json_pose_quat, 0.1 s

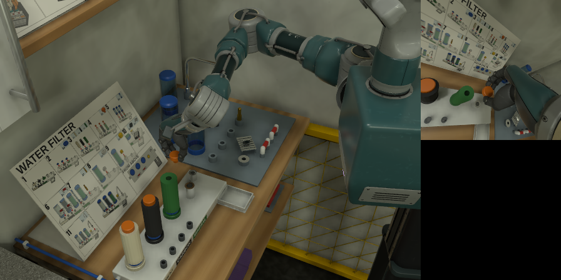R 487 -129 211, 2 -2 -100, 79 -62 3, 23, tips 15 27 124, 24 64 126, 7 64 125, -10 42 56, -22 42 51. Base. Camera 282 708 962, 10 -76 -64, -99 -12 -2
{"arm": {"position": [0.487, -0.129, 0.211], "rotation": [0.013, 0.899, 0.438, 0.005], "gripper": 0.023, "thumb": [0.015, 0.027, 0.124], "index": [0.024, 0.064, 0.126], "middle": [0.007, 0.064, 0.125], "ring": [-0.010, 0.042, 0.056], "little": [-0.022, 0.042, 0.051]}, "base": [0.000, 0.000, 0.000]}

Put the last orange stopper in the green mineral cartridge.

{"arm": {"position": [0.498, -0.098, 0.229], "rotation": [0.012, 0.864, 0.503, 0.006], "gripper": 0.008, "thumb": [0.017, 0.042, 0.121], "index": [0.023, 0.056, 0.123], "middle": [0.006, 0.059, 0.123], "ring": [-0.011, 0.043, 0.056], "little": [-0.021, 0.042, 0.052]}}
